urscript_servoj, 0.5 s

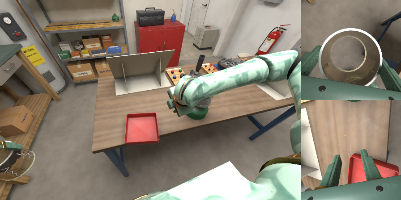R joints 98 57 -111 137 80 -97 24, 406 -247 1031, 45 -13 -88, -89 -6 -44, 37. L joints 40 84 -45 126 88 -88 -95, 406 407 1036, 36 10 -93, 26 -96 0, 103. Torso joints 406. Base. Head -20 47. Camera 119 -27 1443, 64 -23 -73, -34 -94 0
servoj([1.7130, 0.9972, -1.9441, 2.3870, 1.3926, -1.6998, 0.4198]) # right
rq_move(169) # right
servoj([0.7020, 1.4668, -0.7898, 2.2023, 1.5316, -1.5322, -1.6619]) # left
rq_move(15) # left
set_torso([0.406])
set_base([0.000, 0.000, 0.0000])
set_head([-0.3502, 0.8220])

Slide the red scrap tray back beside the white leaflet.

servoj([1.5838, 0.6547, -2.1470, 2.3383, 1.1324, -1.8611, -0.0083]) # right
rq_move(178) # right
servoj([0.7020, 1.4683, -0.7895, 2.2039, 1.5325, -1.5313, -1.6619]) # left
rq_move(38) # left
set_base([0.000, 0.000, -0.0003])
set_head([-0.3478, 0.8231])
